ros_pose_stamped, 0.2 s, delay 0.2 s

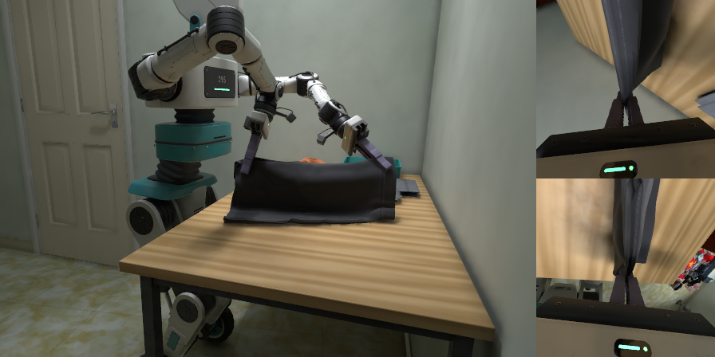R 302 -133 910, -14 -39 -91, 27 -90 34, 4. L 690 -7 931, 74 -36 -56, -20 68 -70, 9. Base. Camera 758 -1074 1120, -37 90 -22, 92 38 2
right_pose: {position: {x: 0.3021, y: -0.1328, z: 0.9101}, orientation: {x: 0.970, y: 0.118, z: -0.097, w: 0.189}}
right_gripper: {position: 0.0044}
left_pose: {position: {x: 0.6897, y: -0.0072, z: 0.9305}, orientation: {x: -0.246, y: 0.850, z: -0.312, w: 0.347}}
left_gripper: {position: 0.0086}
base: {forward: 0.0000, left: 0.0000, turn_left: 0.000}

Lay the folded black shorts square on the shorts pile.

right_pose: {position: {x: 0.2991, y: -0.0922, z: 0.8770}, orientation: {x: 0.966, y: 0.093, z: -0.092, w: 0.223}}
right_gripper: {position: 0.0026}
left_pose: {position: {x: 0.6899, y: 0.0255, z: 0.8935}, orientation: {x: -0.232, y: 0.850, z: -0.329, w: 0.341}}
left_gripper: {position: 0.0056}
